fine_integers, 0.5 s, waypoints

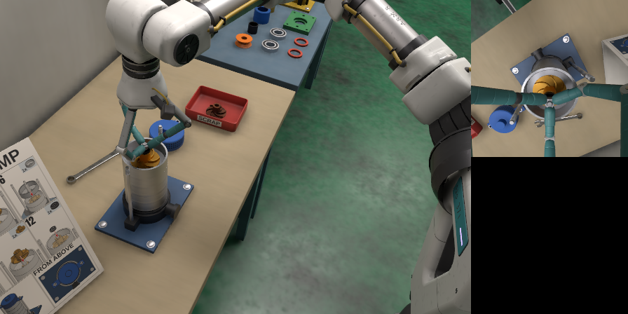R 601 -110 950, 0 0 -100, 90 43 0, 9, tips 0 -10 167, 9 6 167, -9 6 167. Base. Camera 328 430 1573, 12 -69 -71, -95 -29 12
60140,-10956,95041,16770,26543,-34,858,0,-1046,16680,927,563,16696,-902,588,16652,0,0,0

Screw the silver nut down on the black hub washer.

60145,-10980,95098,29702,10170,10,0,0,-543,16432,331,136,16275,-245,144,16279,-4,0,0
